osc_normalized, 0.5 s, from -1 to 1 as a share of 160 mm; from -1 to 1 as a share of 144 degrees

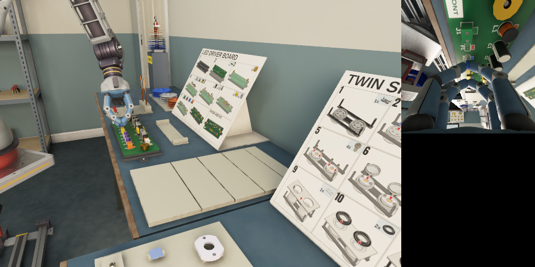R 647 -154 53, -36 -35 -87, 69 -72 0, 1, tips 18 -9 146, 18 9 147, -18 5 145, -18 -6 145. Base. Camera -45 -692 339, 87 32 -37, 35 -94 0

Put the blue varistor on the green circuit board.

[0.001, 0.003, -0.038, 0.000, 0.000, 0.000, 1.00, 0.000, 0.000, 0.000, 0.000, 0.000, 0.000, 0.000, 0.000, 0.000, 0.000, 0.000, 0.000, 0.000, 0.000, 0.000]
